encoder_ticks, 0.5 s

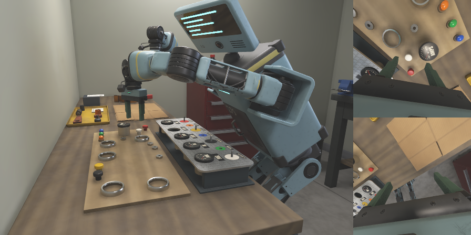R joints 156 58 -86 102 -65 116 -117, 448 -324 1077, 0 0 -100, -22 -98 0, 110. L joints 143 3 -104 69 113 -85 106, 564 -19 910, -1 0 -100, 69 -72 0, 70. Torso joints 298. Base. Camera 544 1014 1152, -15 -96 -24, -99 15 0
3818,2703,1069,3209,1304,3363,721,110,3671,2086,865,2837,3328,1079,3259,70,298,0,0,2048

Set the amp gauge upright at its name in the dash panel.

3819,2703,1070,3208,1305,3363,721,110,3622,1985,871,2584,3307,1037,3123,70,298,0,0,2048
